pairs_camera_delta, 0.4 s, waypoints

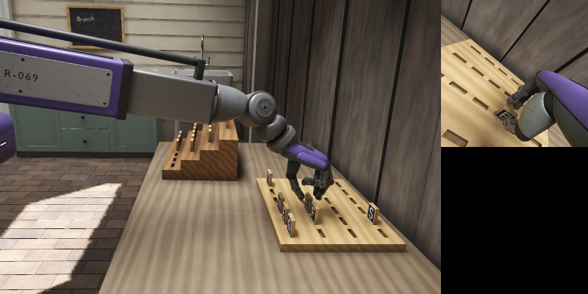R 197 102 799, 8 95 29, 100 -9 1, 21, tips 15 29 122, 24 65 123, 6 65 123, -9 31 78, -18 32 70. Base. Camera 382, 3 -96 -29

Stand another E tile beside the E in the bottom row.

position x=+0 y=+6 z=+2 grip=-8 thumb thumb_x=+1 thumb_y=+8 thumb_z=+0 index index_x=-2 index_y=-4 index_z=-1 middle middle_x=-2 middle_y=-3 middle_z=+0 ring ring_x=+0 ring_y=+0 ring_z=-1 little little_x=+0 little_y=+0 little_z=+1 | base forward=+0 left=+0 turn_left=+0.0
